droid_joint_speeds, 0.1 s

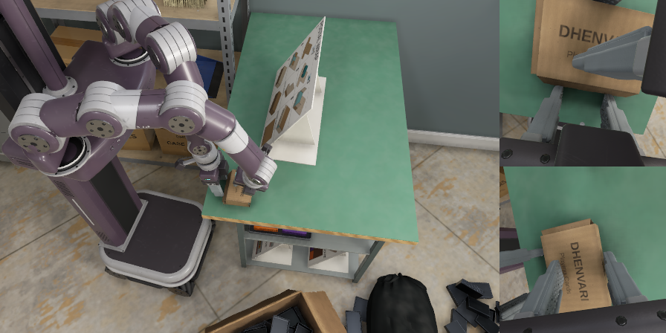R joints -14 74 1 77 31 45 75, 456 -4 40, -29 31 -91, 96 11 -27, 52. L joints -37 61 12 105 58 -8 -14, 374 -15 21, 16 3 -99, 12 -99 -1, 50. Torso joints 796. Base. Camera 649 -587 1035, -17 54 -83, 96 26 -2

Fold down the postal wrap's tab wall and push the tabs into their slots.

[-0.01, -0.02, 0.01, 0.02, 0.01, -0.01, 0.00, 0.45, 0.01, 0.00, 0.02, -0.01, -0.01, 0.00, 0.00, 0.47, 0.000, 0.000, 0.000, 0.00]
